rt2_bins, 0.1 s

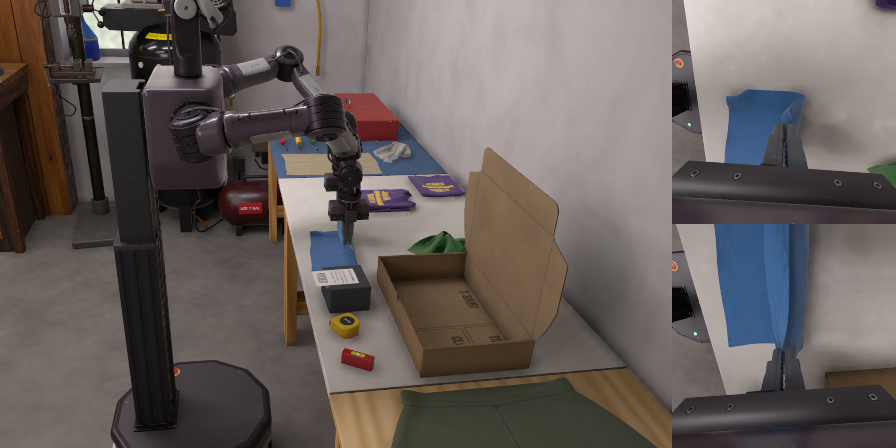R 483 -48 92, 0 0 -100, 100 1 0, 2. L 501 156 96, 0 0 -100, 100 1 0, 3. Base. Camera 157 -1594 902, 17 89 -43, 99 -17 4

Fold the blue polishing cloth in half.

0 122 129 124 128 128 128 254 123 129 123 128 128 128 252 128 128 128
